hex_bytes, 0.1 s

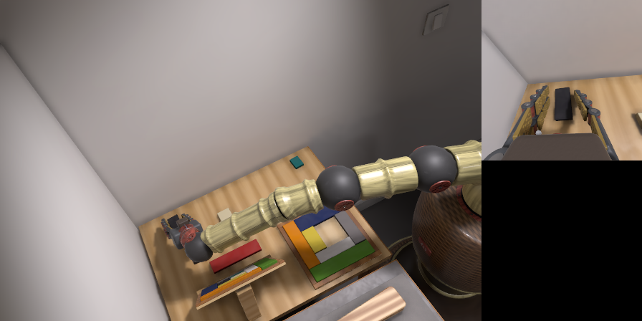R -397 1196 674, -47 60 64, 86 16 49, 55. Base. Camera 1239, -12 79 60, 99 14 0

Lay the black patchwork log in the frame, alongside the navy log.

7CC80382A80B80C80FC55800800800
